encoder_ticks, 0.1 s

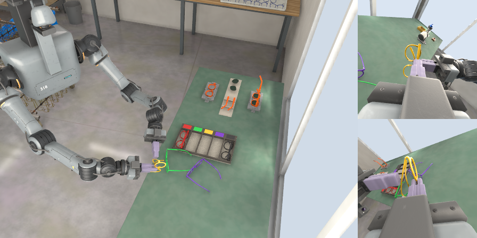R joints 53 -1 -20 45 -47 -11 35, 750 66 157, 51 80 -30, 74 -59 -32, 4. L joints 37 14 -11 80 -49 -24 52, 724 101 197, 71 -63 -31, -55 -78 31, 0. Torso joints 371. Base. Camera 1397 -456 1262, -50 52 -69, 71 70 2
2646,2040,1825,2560,1508,1928,2445,4,2468,2213,1926,2963,1488,1777,2640,0,371,0,0,2048

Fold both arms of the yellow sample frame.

2647,2039,1825,2558,1508,1930,2445,0,2448,2204,1913,2949,1520,1791,2607,0,371,0,0,2048
